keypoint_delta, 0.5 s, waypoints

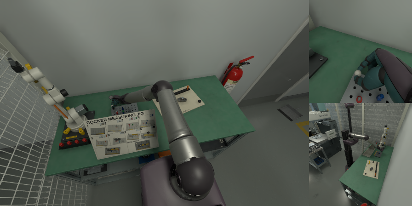R -335 848 619, -52 83 -19, -33 0 94, 5, tips 15 33 124, 15 62 125, 6 45 63, -10 43 56, -22 42 51. Base. Head -11 53. Camera 926, 0 80 60, 100 0 0

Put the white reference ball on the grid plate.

R500510500498500505502500495t501509498i501491498m500500500r500499500l501499501 B500500500
